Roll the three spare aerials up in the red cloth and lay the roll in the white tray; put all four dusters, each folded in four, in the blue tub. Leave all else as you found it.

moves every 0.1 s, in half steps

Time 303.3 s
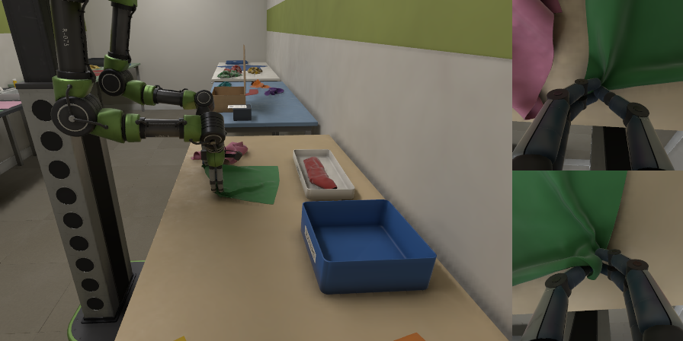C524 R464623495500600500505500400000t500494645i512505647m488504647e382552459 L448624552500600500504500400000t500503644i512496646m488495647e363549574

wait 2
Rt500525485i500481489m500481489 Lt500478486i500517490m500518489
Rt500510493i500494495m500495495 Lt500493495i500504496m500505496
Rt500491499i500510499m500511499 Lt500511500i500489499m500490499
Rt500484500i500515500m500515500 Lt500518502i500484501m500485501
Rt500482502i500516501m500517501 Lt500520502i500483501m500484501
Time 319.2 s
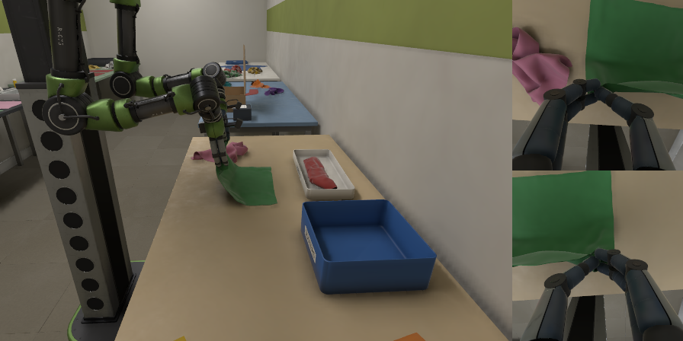C524 R470598489515599500504500400000t500493645i512504647m488506646e377551460 L468598548515599501504500400000t500504641i512495644m488494644e373551574

R517508500500500493500 L520508500500500490500
R526510499501500488500 L527510500501500488500
R533514500500500483500 L537514500502500484500
R540518500500500480500 L544518501500500483500
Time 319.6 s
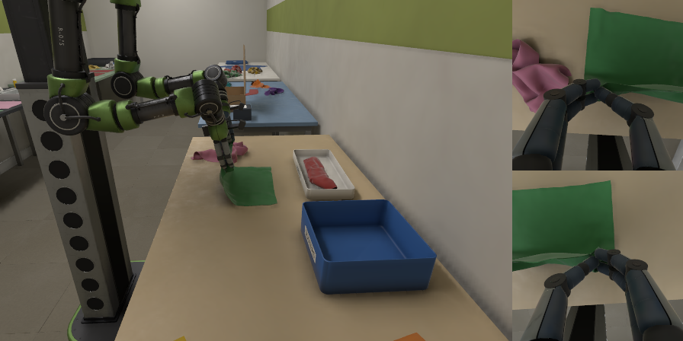C524 R475600489522598501504500400000t500493645i512504647m488506646e378551460 L473600549522598501504500400000t500504641i512495644m488494644e374551574

R550524500500500480500 L552524501500500480500
R554530501502500481500 L557530501500500480500
R558534499500500483500 L557534501502500481500
R558536499500500483500 L559536502500500483500
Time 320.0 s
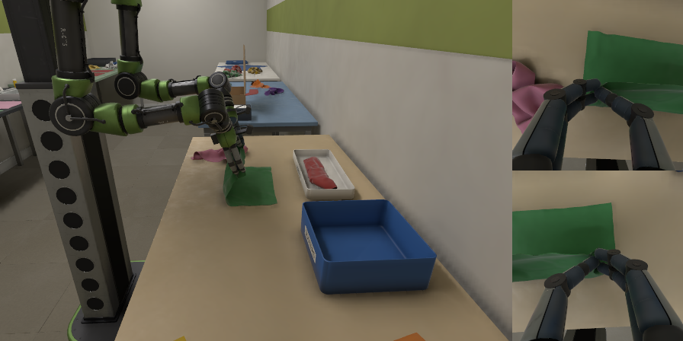C524 R484605489532595501504500400000t500493645i512504647m488506646e381551461 L482605549532595501504500400000t500504641i512495644m488494644e377552574

R558538499500500483500 L557538501500500483500
R557538501500500483500 L559538502500500483500
R557538501500500483500 L557538501502500484500
R557536501501500486500 L559536502501500486500
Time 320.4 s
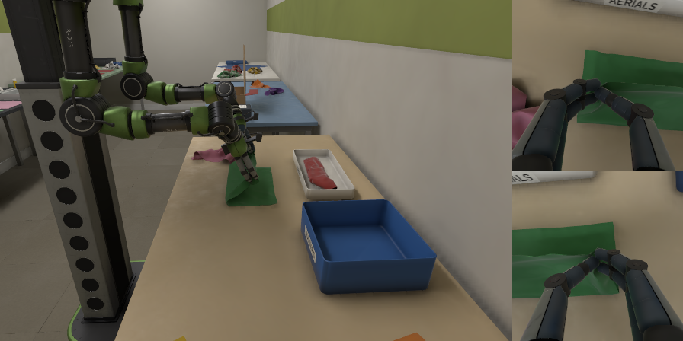C524 R494611489540592501504500400000t500493645i512504647m488506646e386552461 L493611549540592502504500400000t500504641i512495644m488494644e383552573

R558536499500500487500 L557536501500500487500
R560536500501500488500 L560536500500500490500
R560536500 L558538499502500491500
R557536501500500493500 L557536501500500493500
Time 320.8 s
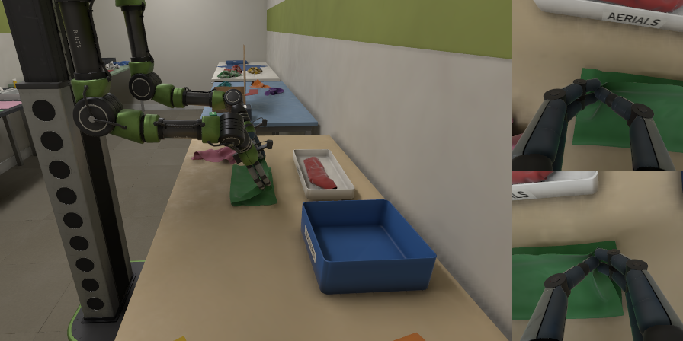C524 R504617489545589502504500400000t500493645i512504647m488506646e394553462 L503617549545589502504500400000t500504641i512495644m488494644e391553573

R544534501500500500500 L544534501500500500500
R528532499500500507500 L529530502500500507500
R516526499500500510500 L513526500499500512500
R506520499499500512500 L506520499499500512500
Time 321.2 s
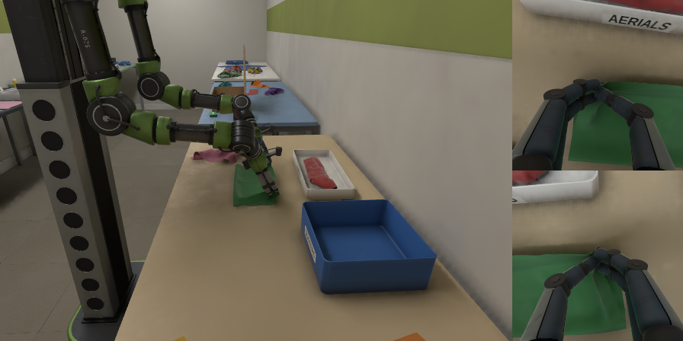C524 R510623489542591502504500400000t500493645i512504647m488506646e402552463 L508623549542591502504500400000t500504641i512495644m488494644e399552572

R500514500500500510500 L501514498500500510500
R497510500500500507500 L498510499500500507500
R497506500501500506500
L499502502500500503500
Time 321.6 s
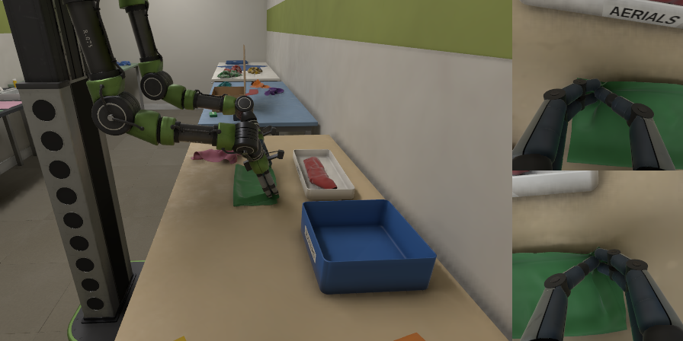C524 R510625489538592502504500400000t500493645i512504647m488506646e405552463 L508625549538592501504500400000t500504641i512495644m488494644e402552572

hold
hold
hold
R500498497t500527483m500479489 Li500514493m500515493
R499498494t500518489i500488492m500488493 L498498503t500491495i500507496m500508496
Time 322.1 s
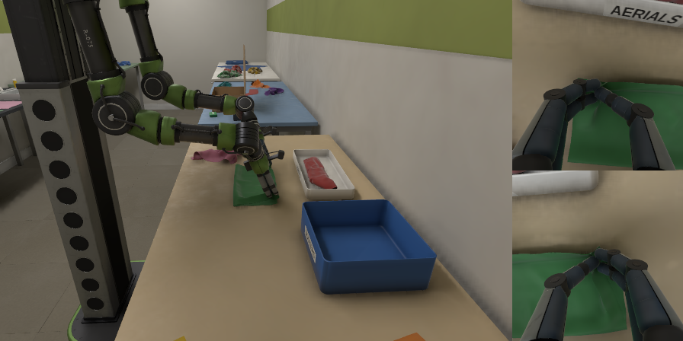C524 R510625489538593502504500400000t500493645i512504647m488506646e406552463 L508625549538593502504500400000t500504641i512495644m488494644e402552572

R500498493t500498497i500505498m500504498 L498498506t500507502i500493501m500494501
R499498492t500484500i500515500m500516500 L497498508t500518504i500483502m500484502
R499498492t500481501i500519501m500518501 L498498509t500521505i500481503m500482503
R498498493t500483502i500517501 L498498509i500486502m500486502
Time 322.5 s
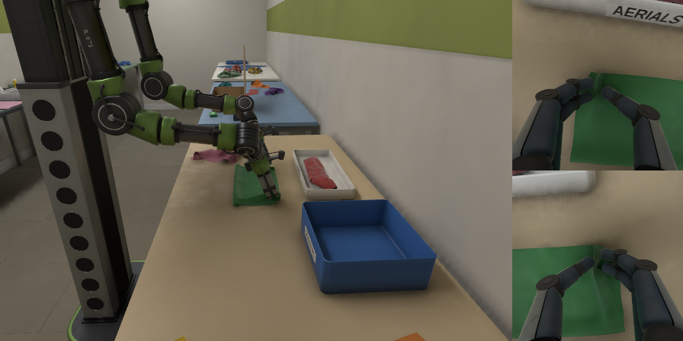C524 R510625488538593502504500400017t500482645i512516646m488517646e406552463 L508625550538593502504500400019t500518644i512483646m488483646e402552572

R498498493t500493501i500508501m500507501 L498498509t500506501i500494501m500494501
R498500493i500502500m500502500
Rt500501500 L496500505
hold
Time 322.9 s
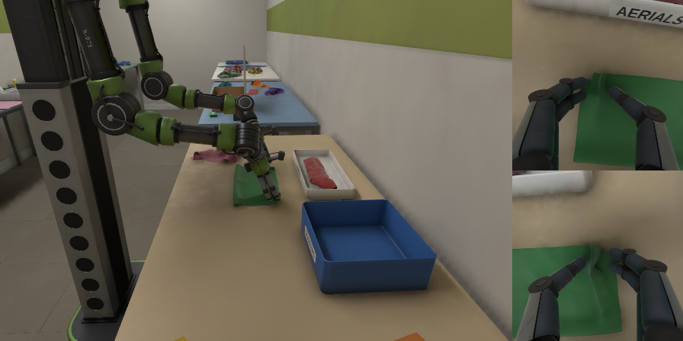C524 R510625487538593502504500400031t500475645i512524647m488523647e406552463 L508625551538593502504500400031t500524646i512477647m488477647e402552572

R498498499
hold
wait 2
R497490500499500502500t500495500i500504500m500505500 L497490500499500502500
R496482499499500504500t500493500i500507500m500507500 L495480504499500504500
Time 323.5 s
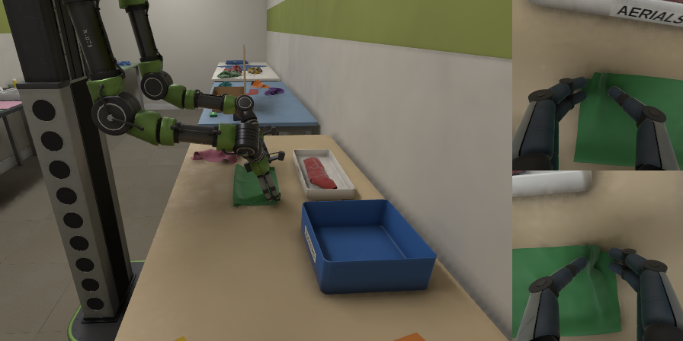C524 R510624487537593502504500400032t500475645i512524646m488524646e406552463 L508625551537593502504500400031t500524646i512477647m488477647e402552572

R491468498500500507500t500493500 L492466507500500507500
R487460500499500512500m500504500 L489456512500500510500
R482456517499500514500 L483450522500500513500
R477458538500500517500 L478446536500500517500
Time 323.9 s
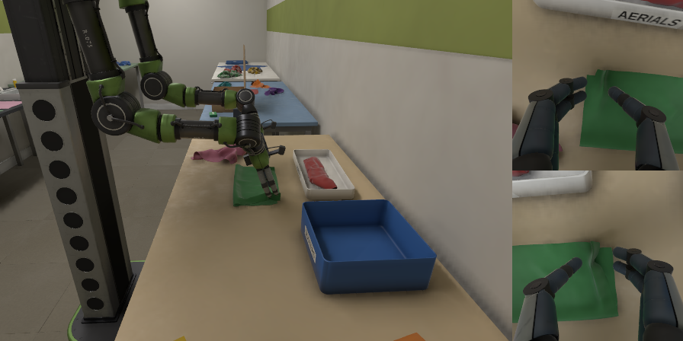C524 R508619487532595501504500400045t500468645i512530647m488530647e405552463 L506618553533595501504500400031t500524646i512477647m488477647e402552572

R471464558500500520500 L473446552500500517500
R469470572499500522500 L470446563498500519500
R468476579498500523500 L465448569498500519500
R467482583499500524500 L464450571500500517500
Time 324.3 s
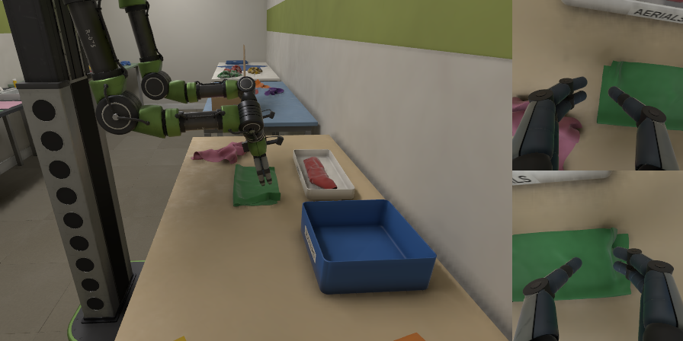C524 R503614498521598500504500400045t500468645i512530647m488530647e407552464 L501610562523597500504499400031t500524646i512477647m488477647e401552573

R469498582500500523500 L460458573500500517500
R470512580500500523500 L456470575501500516500
R473522572500500520500 L457478570500500513500
R476526565500500520500 L459484564502500511500
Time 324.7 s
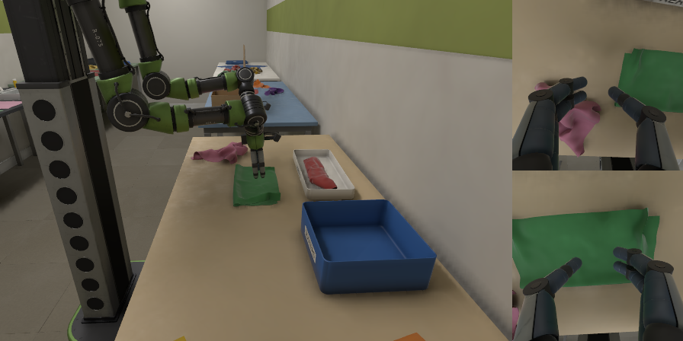C524 R498615511508600500504499400045t500468645i512530647m488530647e412551468 L495604574514599500504499400031t500524646i512477647m488477647e401552575

R480528550501500516500 L465486554501500508500
R485530536502500511500 L469488544
R490528520501500506500 L476492535501500506500
R494524511 L482494524
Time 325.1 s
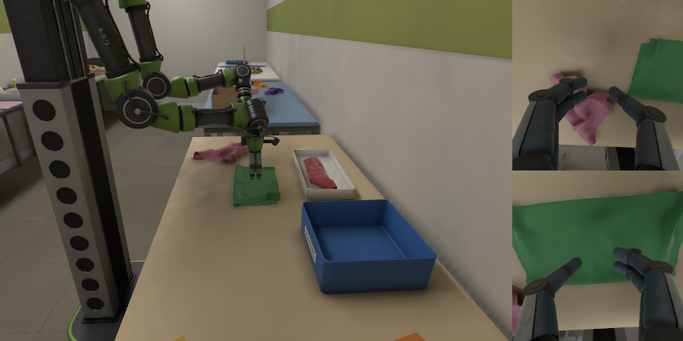C524 R495620518501600500504500400045t500468645i512530647m488530647e416550470 L489602583511599500504500400031t500524646i512477647m488477647e400552575

R498514503 L488496516
hold
R498502499 L496498502
hold
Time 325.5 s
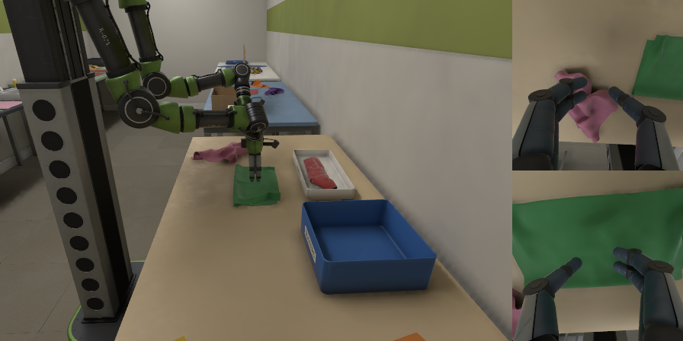C524 R495622519500600500504500400045t500468645i512530647m488530647e416550470 L488602585510600500504500400031t500524646i512477647m488477647e400552576

hold
R500510497
R502520497
R502526497
R502526497
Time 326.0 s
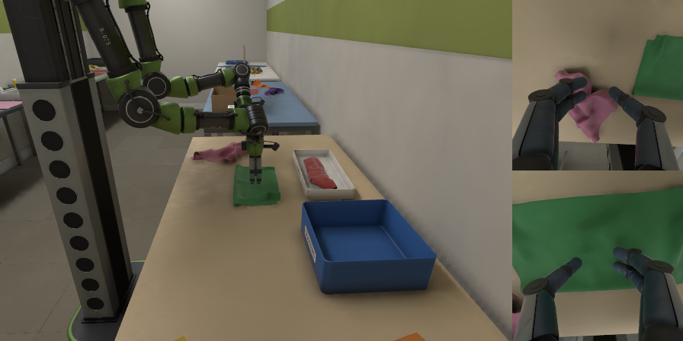C524 R496625518501600500504500400045t500468645i512530647m488530647e417549471 L488602585509600500504500400031t500524646i512477647m488477647e400552576

R500520497
L498498499
hold
hold
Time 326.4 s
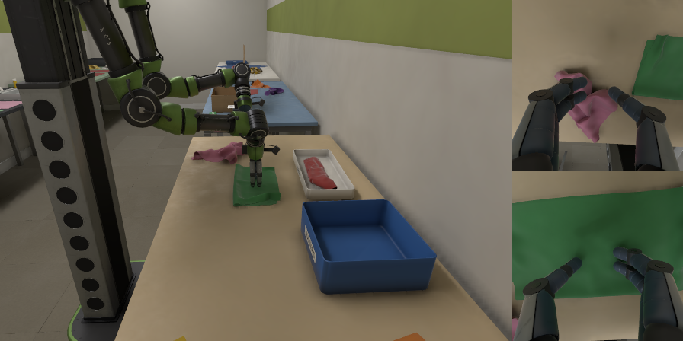C524 R496627518501600500504500400045t500468645i512530647m488530647e418549471 L488602585509600500504500400031t500524646i512477647m488477647e400552576

hold
R498500499
R498502499
R498504499
R498506499
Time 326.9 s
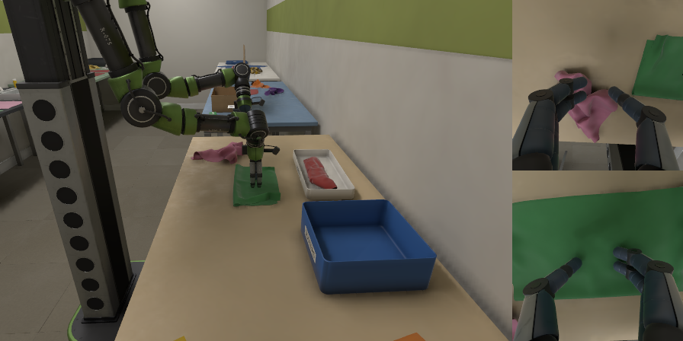C524 R496628518501600500504500400045t500468645i512530647m488530646e418549471 L488602585509600500504500400031t500524646i512477647m488477647e400552576

R498506499
R498506499
hold
R498506499
hold
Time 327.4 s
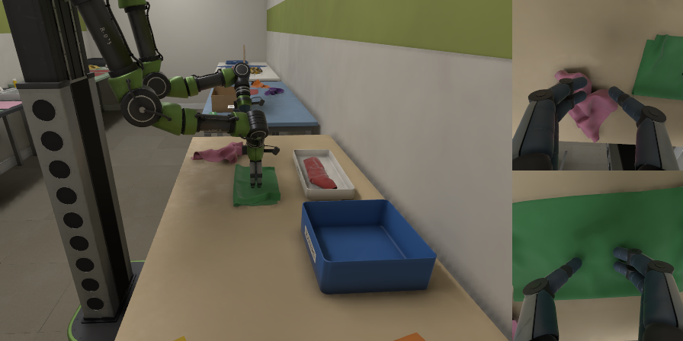C524 R496628518501600500504500400045t500468645i512530646m488530646e419549471 L488602585510600500504500400031t500524646i512477647m488477647e400552576

hold
Rt500505500i500496500m500496500
hold
Ri500496500
R497504498t500505500i500496500m500496500
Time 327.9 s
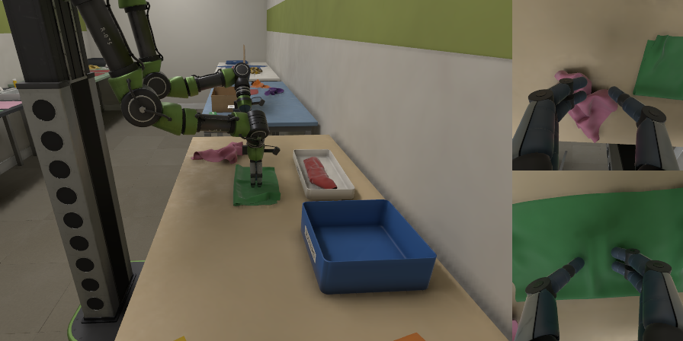C524 R496628518501600500504500400038t500472645i512527646m488528646e419549471 L488602585509600500504500400031t500524646i512477647m488477647e400552576

Ri500496500m500496500
Rt500504500i500496500m500496500
Rt500504500i500496500m500496500
Rt500504500i500496500m500496500
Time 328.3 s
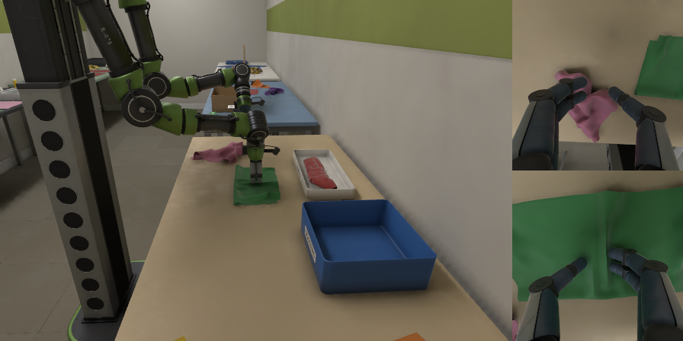C524 R496628518501600500504500400029t500477645i512523646m488523646e419549471 L488602585509600500504500400031t500524646i512477647m488477647e400552576

Rt500504500i500496500
Rt500504501i500496501m500496501
R497506498t500504501i500496501
Rt500504500i500496500m500496500
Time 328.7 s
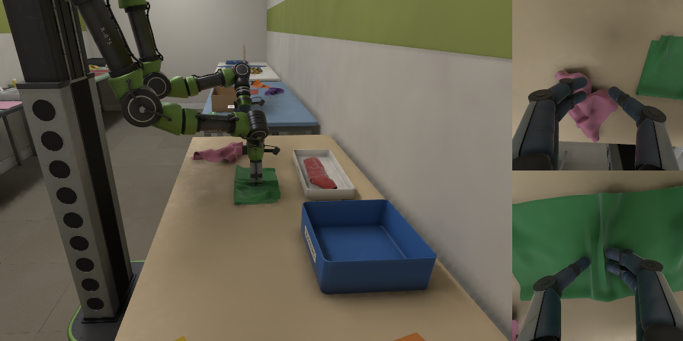C524 R496628518501600500504500400021t500481646i512519647m488520647e419549471 L488602585510600500504500400031t500524646i512477647m488477647e400552576

R497506498t500506500i500495500m500495500
Rt500506500i500495500m500495500
Ri500495500m500496500
Rt500505500i500495500m500495500
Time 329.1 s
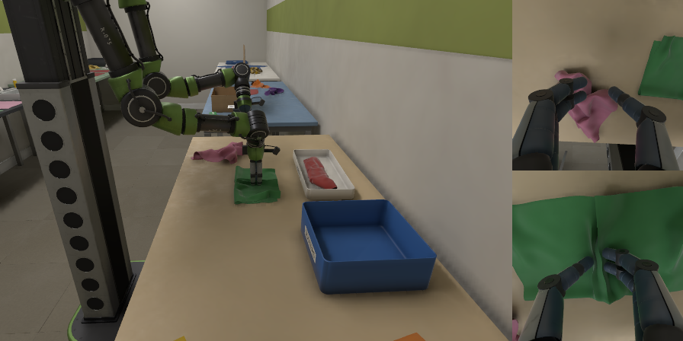C524 R496628518501600500504500400012t500486646i512514647m488515647e419549471 L488602585509600500504500400031t500524646i512477647m488477647e400552576

R497504498t500506500i500495500m500495500
Ri500495500m500495500
Rt500505500i500495500m500495500
R497506498t500506500i500494500m500495500
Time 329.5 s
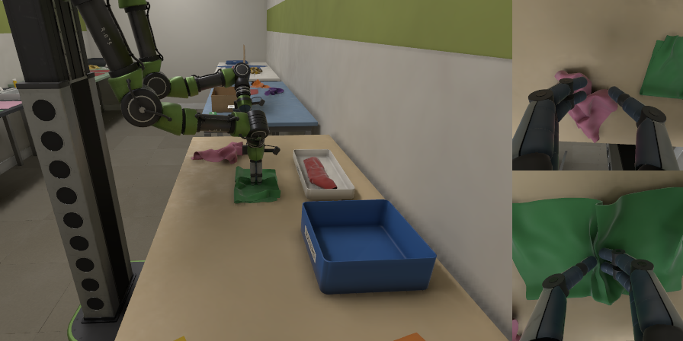C524 R496628518501600500504500400003t500491646i512510647m488511647e419549471 L488602585509600500504500400031t500524646i512477647m488477647e400552576

Rt500504500i500494500m500495500
Rt500501499i500493499m500494499
R497506498i500497499m500493499
Rm500495499
R496504499t500514494i500490495m500491496
